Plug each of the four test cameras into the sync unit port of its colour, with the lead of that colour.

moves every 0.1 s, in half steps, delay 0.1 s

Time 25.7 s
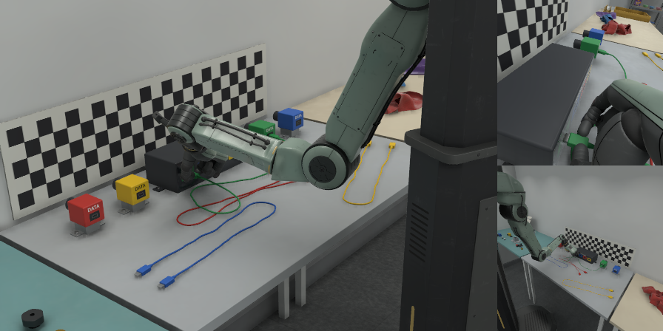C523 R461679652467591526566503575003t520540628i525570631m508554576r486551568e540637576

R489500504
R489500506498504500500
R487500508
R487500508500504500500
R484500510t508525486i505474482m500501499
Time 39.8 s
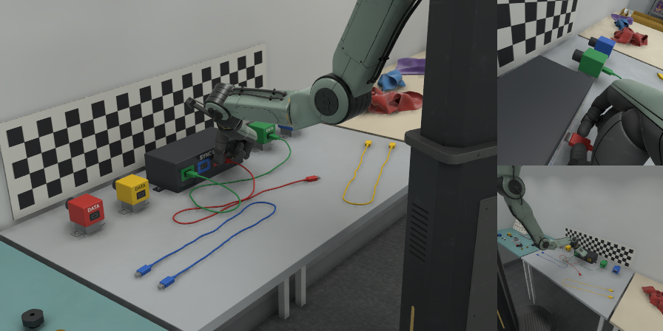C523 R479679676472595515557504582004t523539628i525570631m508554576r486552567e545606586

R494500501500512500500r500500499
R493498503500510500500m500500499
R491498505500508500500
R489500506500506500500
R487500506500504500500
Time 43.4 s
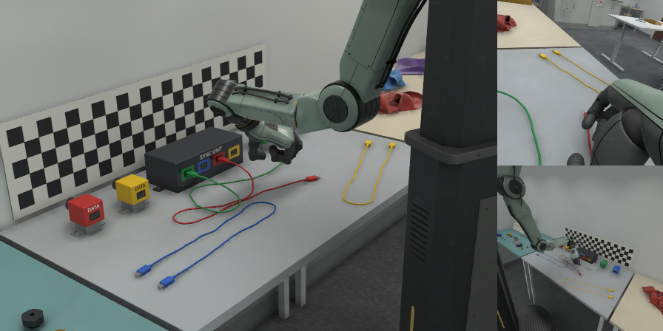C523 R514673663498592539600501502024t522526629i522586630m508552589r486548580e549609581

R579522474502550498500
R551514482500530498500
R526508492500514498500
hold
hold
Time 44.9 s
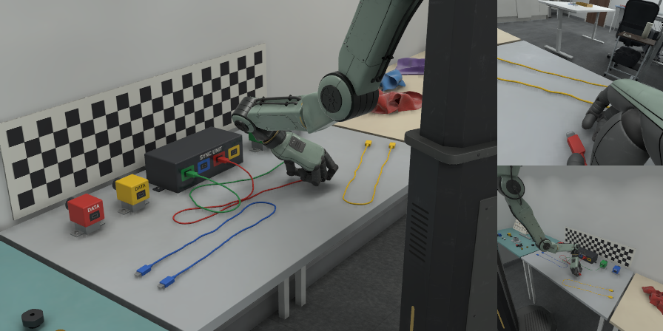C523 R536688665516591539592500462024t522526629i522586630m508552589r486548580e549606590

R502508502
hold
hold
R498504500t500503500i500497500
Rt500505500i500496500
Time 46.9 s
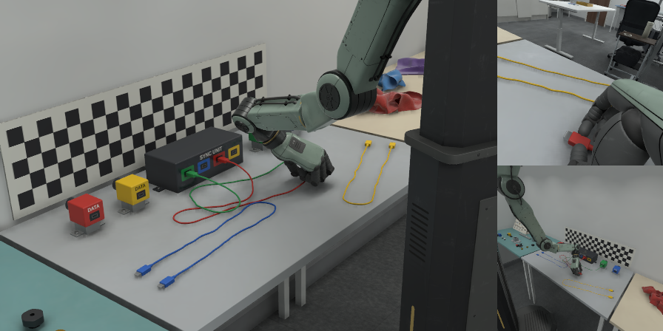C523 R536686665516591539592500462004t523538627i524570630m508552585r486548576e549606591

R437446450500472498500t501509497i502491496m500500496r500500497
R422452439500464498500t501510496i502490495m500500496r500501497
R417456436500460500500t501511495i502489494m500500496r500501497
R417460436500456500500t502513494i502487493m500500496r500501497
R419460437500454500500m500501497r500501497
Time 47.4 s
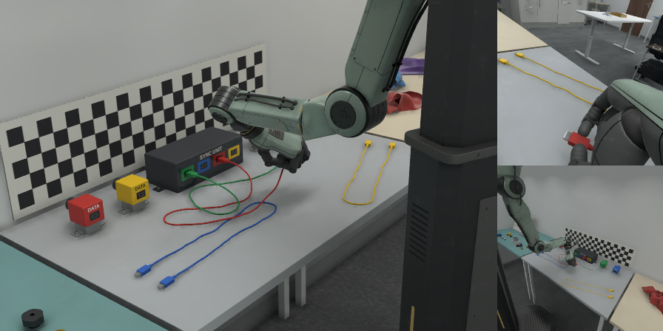C523 R516672651504591542600500492004t522538628i524570630m508553579r486549571e552610577

R419462435500452500500t502514494i503486493m500501498
R417462436500450502500r500502498
R417466436500450502500
R417466436500452500500
R417468436498452500500
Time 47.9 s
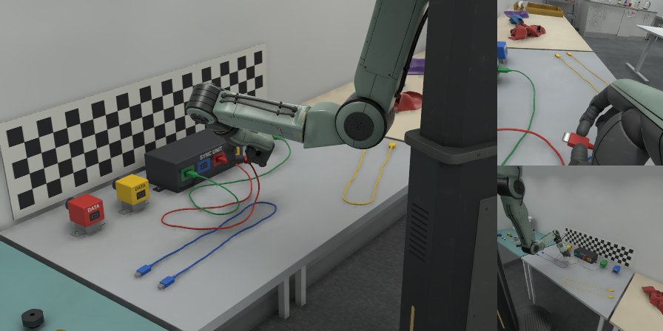C523 R493662633484591540593500537004t522539628i526569631m508554576r486552567e555612567

R415468436498454502500
R415470436500456502500
R415470436500460502500
R415472436500466500500
R413474436500470500500
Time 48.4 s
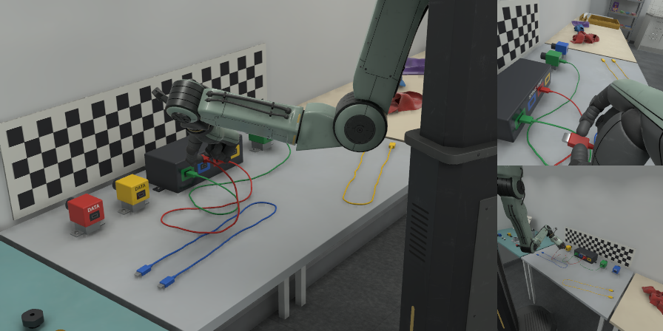C523 R469653615470591530570500571004t522539628i526569631m508554576r486552567e553612563

R413474436498482502500
R413474434t504514494i501486492
R413474434t504512495i501487493
R413474434t504511496i500489494
R411474434t503513495i500488493
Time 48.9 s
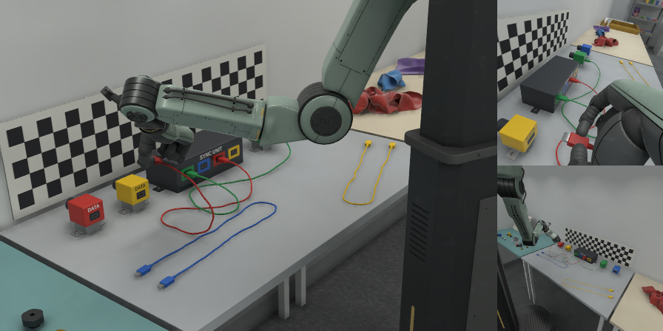C523 R444646597467591527563500578004t523539628i527569631m508554576r486552567e535606559

R417476438t503511496i500489494
R437482452t503513494i502488493
R460488470t503515493i503487492
R482494487
Rt502513494i502488493
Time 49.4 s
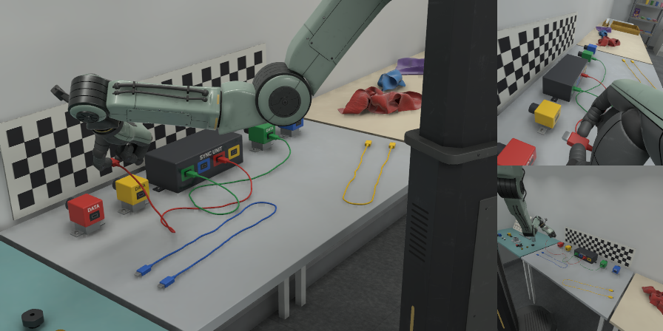C523 R427641583467591526563500578004t524538628i525569631m508554576r486552567e515594552

R502498500t501508497i500492495m500501499
Rt501506498i500494497
R500500500
hold
R500504500
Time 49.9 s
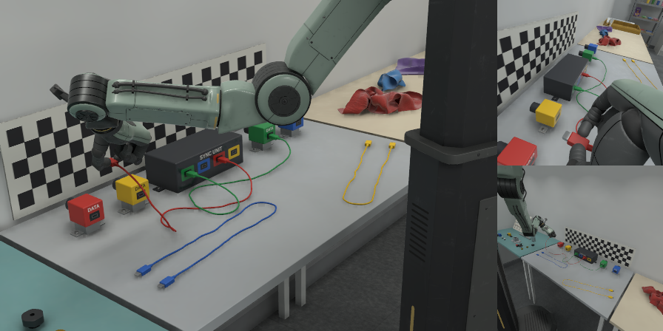C523 R427641583467591526562500578005t524538629i524569631m508555575r486552567e515594552

R500514500e500512500
R500526500e500528500
R500538500e500540500
R500548500e500542500
R500550500e500542500
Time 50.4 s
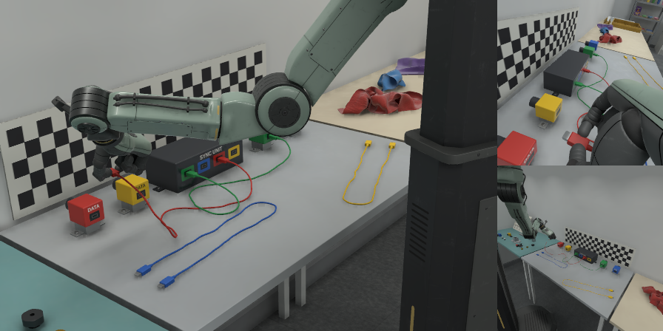C523 R427648583467591526562500578005t524538629i524569631m508555575r486552567e515599552

R502546500e500542500
R502542500e500540500
R500538500e500538500
R500536500e500538500
R500538500e500538500
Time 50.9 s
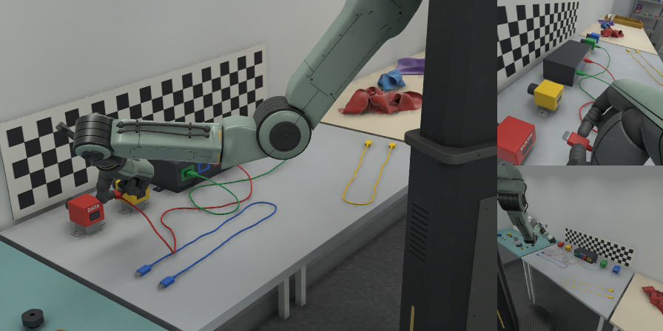C523 R427661583467591526562500578005t524538629i524569631m508555575r486552567e515610552

R500538500e500538500
R500536500e500538500
R500536500e500538500
R500536500e500538500
R500538500e500538500
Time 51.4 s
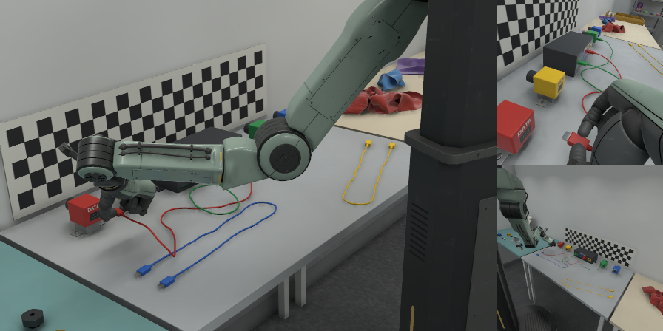C523 R427671583467591526562500578005t524538629i524569631m508555575r486552567e515621552

R500536500e500538500
R500528500e500538500
R500514500e500528500
hold
hold
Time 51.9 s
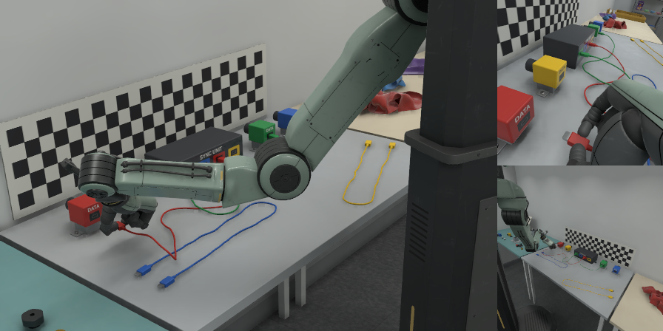C523 R427679583467591526562500578005t524538629i524569631m508555575r486552567e515631552

hold
hold
R486502514500492498500
R471504530498486498500
R464504535498486498500
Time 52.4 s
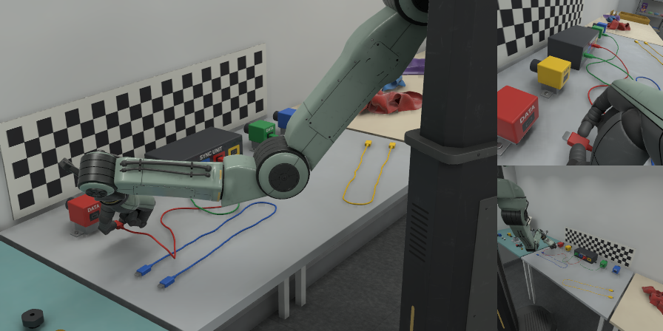C523 R424679585467591525559500581005t524538629i524569631m508555575r486552567e514631553

R462504535498488498500t501508497i501492496
R465502529500492500500t502509497i502491495
R474500522t502511496i502489494
R484498514t502512495i503488493
R491500507i502489494
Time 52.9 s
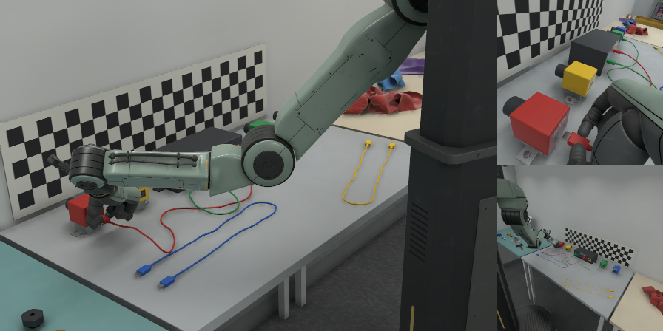C523 R415679593466592521553500585005t524538629i524569631m508555575r486552567e508626556

R493500505t501506498i501493496
R495500505
R495500503
R495500503i501494497
Rt502508497i502492496
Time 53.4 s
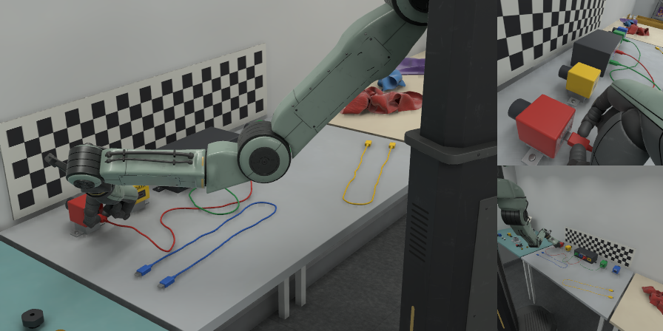C523 R414679594466591522553500585005t523538629i524569631m508555575r486552567e506624557

Rt502510496i502491495
Rt502511496i502489494
Rt502512495i502488493
Rt503514494i503487492
Ri503486492
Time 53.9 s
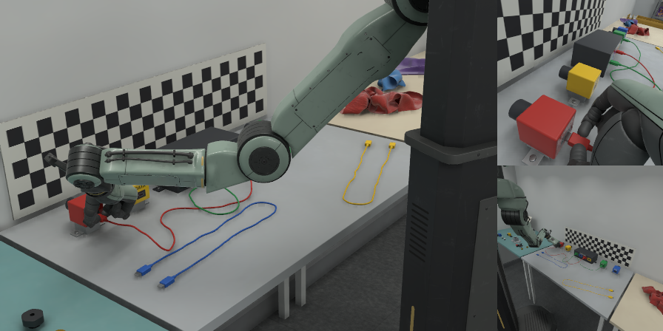C523 R414679594466591522553500585005t523538628i525569631m508555575r486552567e506624557

hold
Ri500485491
hold
hold
hold
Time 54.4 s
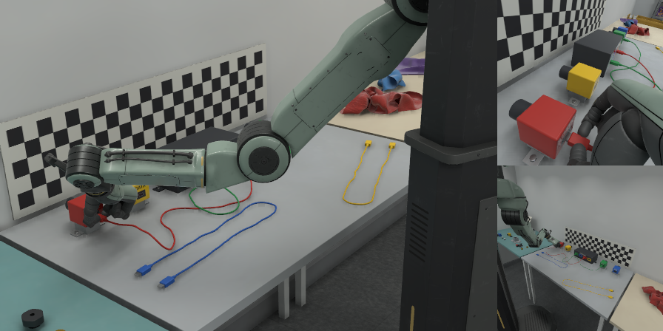C523 R414679594466591522553500585005t523538628i524569631m508555575r486552567e506624557

hold
hold
R498500502498506500500
R498500502498514500500t503521490i504480487m500499501r500500501
R498500502500516500500t504526486i505476483
R496500501500514500500t505527485i506475482
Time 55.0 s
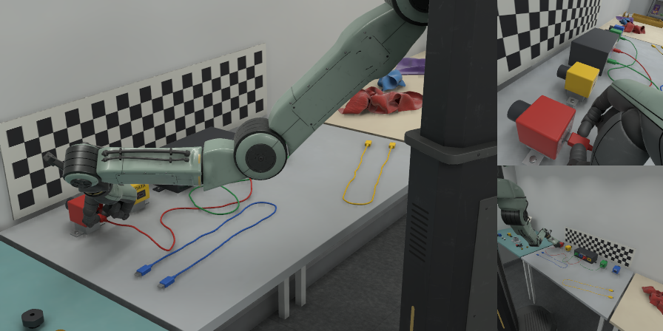C523 R414679594467592522557500582004t523539628i525569631m508554575r486552567e504622557

R496498501500512500500i505474482r500500499
R495498503500510500500
R495500507500508500500
R493500509500506500500
R491500509500506500500
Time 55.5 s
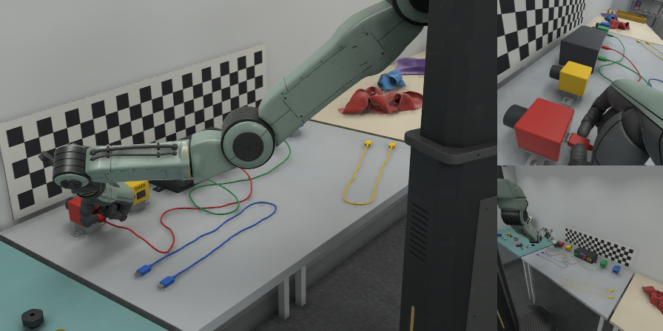C523 R413679594469592526565500576004t523539629i524569631m508554576r486552567e498616557

R490498511500506500500
R488500512
R488500512498504500500
R486500512
R484500514500502500500
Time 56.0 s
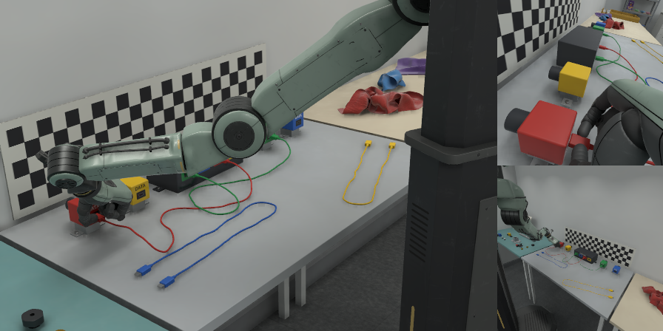C523 R412679595471592527568500573004t521539628i524569631m508554576r486552567e494611557

R484500514t505527485
hold
hold
hold
R491502507t505520490i504479487
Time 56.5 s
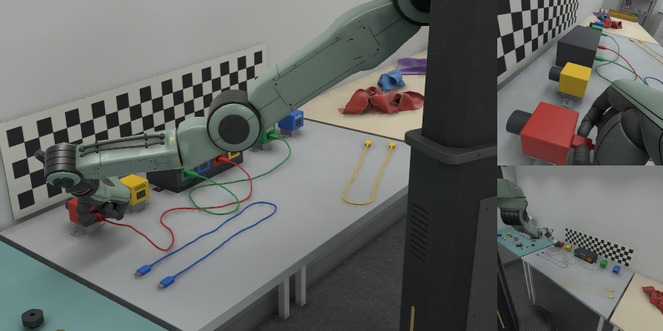C523 R412679596472592528569500572003t518540628i524570632m508554576r486552567e492608557

R493502505t502507497i501492496
R495502503t500499500i499500500
R498502502500500500500i499501500
R500502502t501499500i500501500
R502500500t501499500i500501500
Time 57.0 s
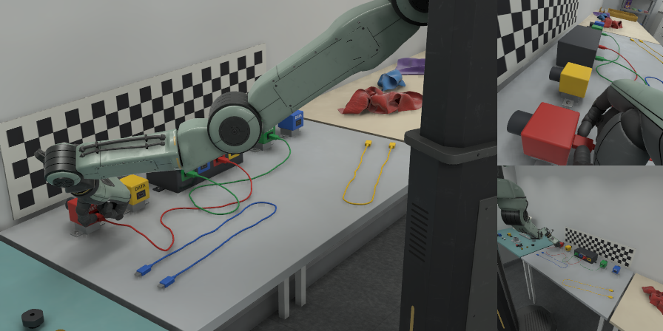C523 R411679596471592528569500572005t518539628i524571632m508554576r486552567e493609557

R504500499t501496500i500503500
Rt501492501i499509499m500499504r500499504
Rt502493501i499507499m500499508r500497507
R502498498t503498501m500498509r500497508
R505494497t502502500m500500507r500499507
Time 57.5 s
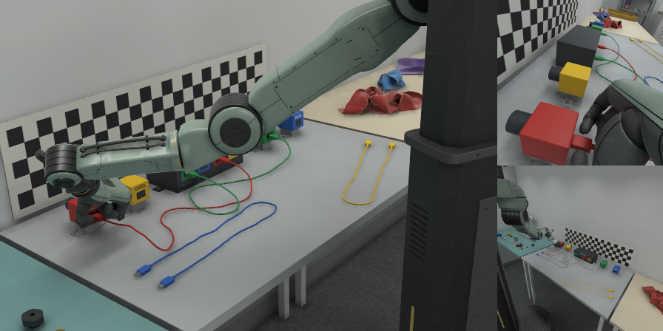C523 R412679596471592528569500572016t519531629i523579631m508552580r486550571e493610557

R509484493t501504500m500500505r500500505
R516470486r500500503
R525460482500496500500t501501500i500499499m500500502
R528468478500486500500r500500501
R528484478500476500500
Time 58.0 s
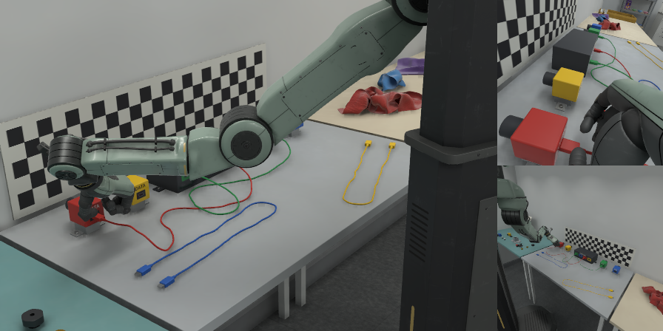C523 R415673593471592527568500573013t522534629i523579631m508552589r486549579e500617556

R525492480502472500500
R525494480502470500500
R530498478502462500500
R532502475500454500500
R535504473500450500500
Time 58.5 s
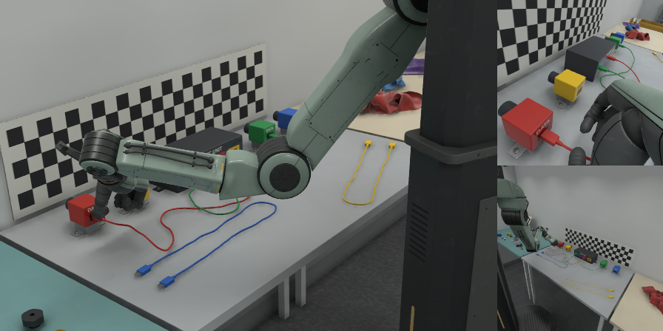C523 R422670586464592518545500589013t522534629i523579630m508552589r486549579e517633554

R537508471502442502500
R539512468500434502500
R542512466500428502500
R542512466500426502500
R542514466500428502500
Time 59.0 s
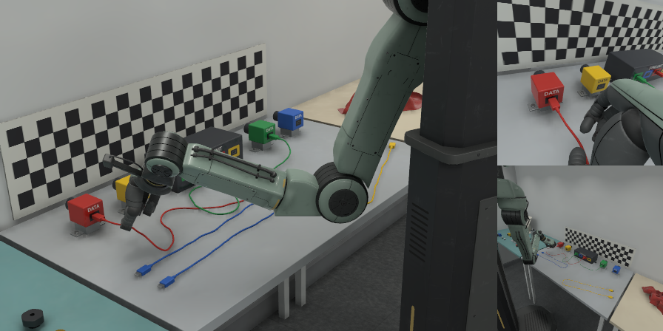C523 R433672576460591495487500599013t522534629i523579630m508552589r486549579e546647557

R540516466500430502500
R538518465498434502500
R540518464498438502500
R535516467498448500500
R528514474498464500500
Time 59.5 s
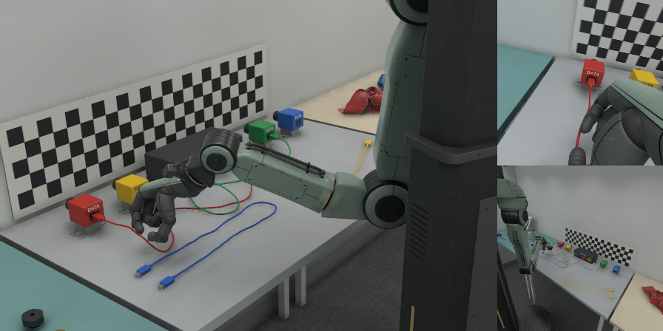C523 R445676566470591471429499571013t522534629i523579630m508552589r486549579e568651560

R517510484498480500500
R507506493498492500500
hold
hold
hold
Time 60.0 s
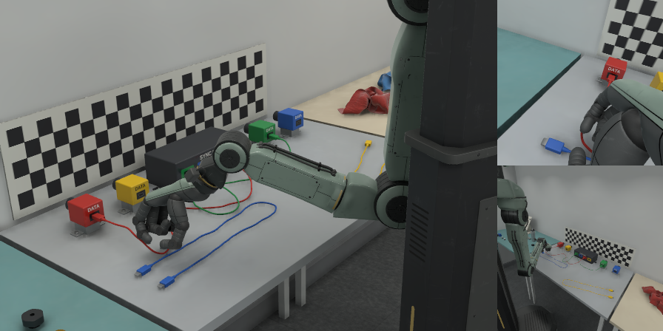C523 R449678561476591465417500556013t522534629i523579630m508552589r486549579e572652560

R491514491500498500500
R481528479
R478540474500498500500
R478546474
R485538481
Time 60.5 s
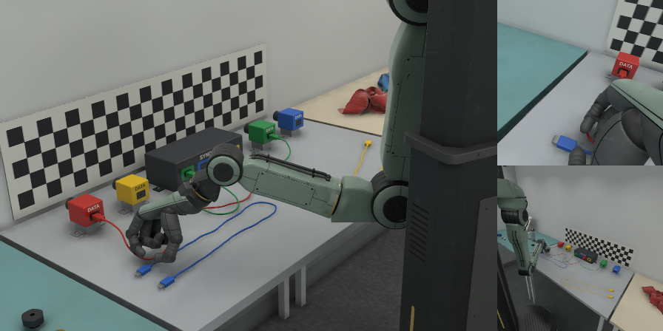C523 R445685557477591465416500555013t522534629i523579630m508552589r486549579e571652560

R493524491
R498512498
hold
hold
Rt499503500i500497500
R502504500t499504500i500496500
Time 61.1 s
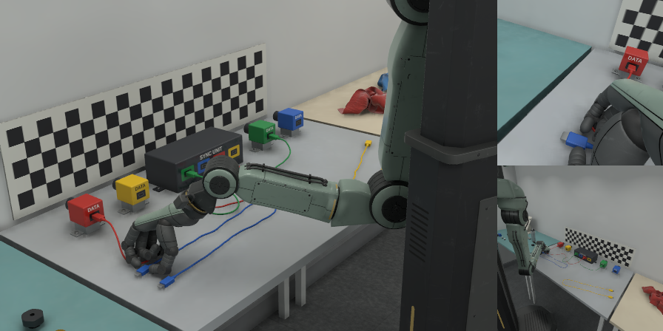C523 R444689555477591465416500555013t523534628i523579630m508552589r486549579e569652560

Ri500495500
R502504502t500503500i501495500
Rt500502501i501495500
Rt500502501i501495500
Rt500498501i499500500
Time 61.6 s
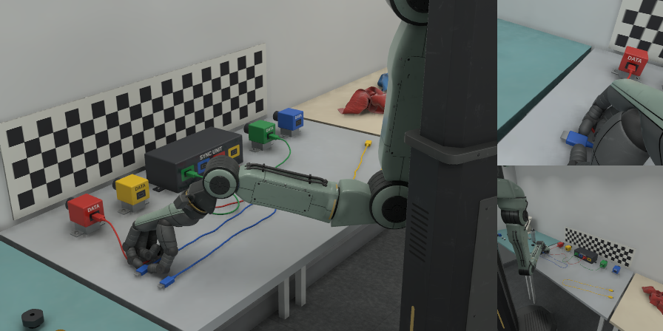C523 R444689555477591465417500555005t523538628i524573631m508552589r486549579e570652560

R502500500t500504498i501495497m500500499r500500499
R504480503t500510496i502489495m500500496r500500496
R508456513500506500500t500512495i502488494
R525452546500520500500t500507497i501492496m500500496r500500496
R542462579500534500500t501507498i502492497m500500496r500500497
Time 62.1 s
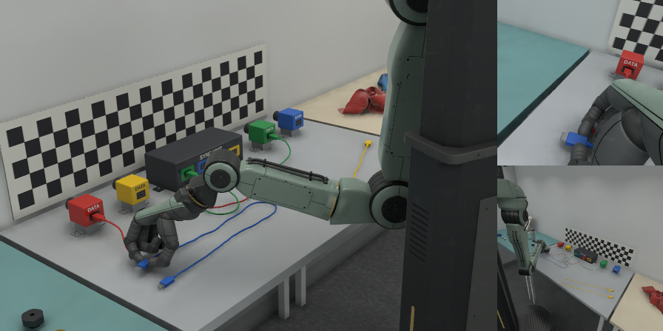C523 R444685556476591465418500557003t522539628i524570630m508552586r486549576e570652560

R550472595498542500500t501508497i502491496m500500496r500500497
R553478599500548500500t501510496i502489495m500500496r500501497
R551482599502552500500t501512495i501488494m500500496r500501497
R551484599500556498500t501514494i502486492m500500496r500501497
R553488601500560498500t502515493i503485491m500501497r500501497
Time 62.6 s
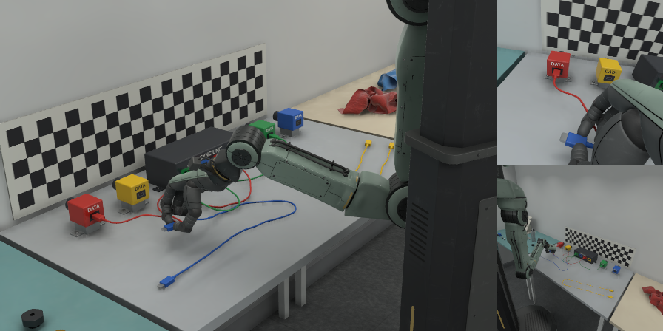C523 R457677582464590477447500585003t522539628i524570631m508552580r486550571e579652559

R553490601502560498500
R553494599502562498500m500502499r500501498
R551496599502562498500m500501499r500501499
R551498599502560498500
R551502601502560498500
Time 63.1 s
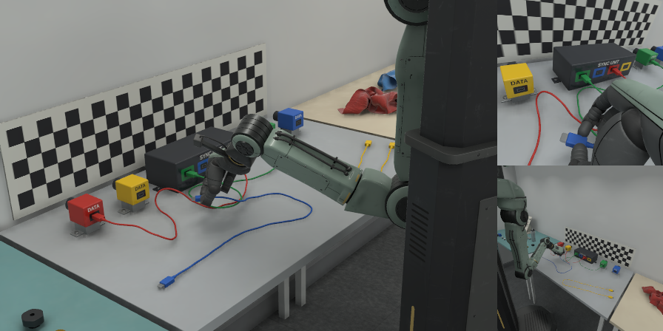C523 R470674608457590497495501600004t522539628i524570631m508554576r486551568e578652559

R549506601502556498500
R547508598500552498500
R538508591500544498500
R528510579502536498500
R516512563502526498500
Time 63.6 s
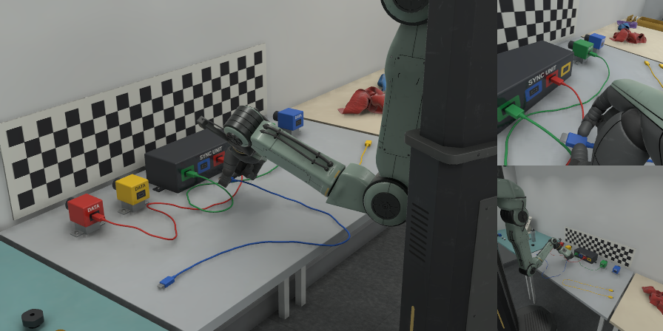C523 R485676638463591520548501587004t522539628i524570631m508554576r486552567e569651563

R507510548502518498500
R499508530502512500500
R497508518500506500500t502513494i503486492
R496504510500504498500t501509496i502490495m500500499
R497502506t501507497i501492496
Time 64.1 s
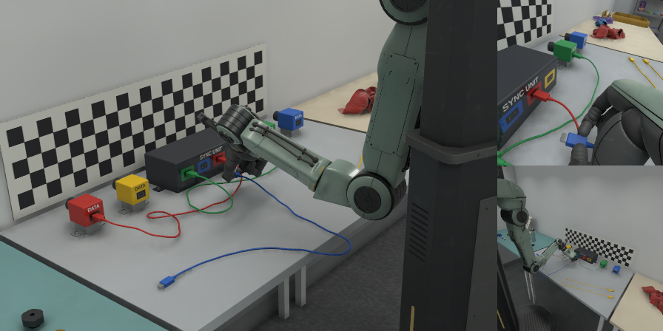C523 R487678650466591526562500579004t522539628i524570631m508554576r486552567e562651567

hold
hold
Rm500500501
hold
R498500502
R486500510500504500500
